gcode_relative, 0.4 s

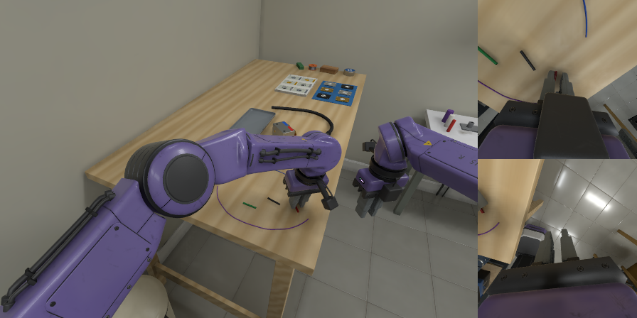R 622 -154 52, 0 0 -100, 47 -88 0, 18. L 634 12 15, 18 10 -98, 47 -88 0, 14. Camera 133 26 532, 76 23 -61, 30 -96 0

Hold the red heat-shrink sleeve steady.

T2 G91 G1 X17.6 Y14.7 Z21.7 A0.9 B-2.3 C-3.6 S14.1
